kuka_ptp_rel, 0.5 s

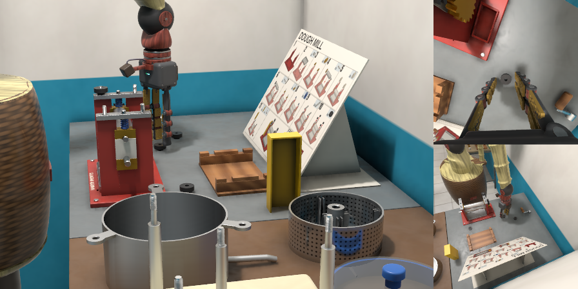R joints -22 20 42 99 0 20 2, 472 175 39, -1 0 -100, -34 94 0, 46. Torso joints 262. Camera 126 -1412 523, 28 91 -30, 95 -30 -1

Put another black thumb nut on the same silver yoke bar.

PTP_REL {A1 0.06, A2 0.92, A3 0.48, A4 -0.50, A5 0.21, A6 -0.95, A7 -0.44}
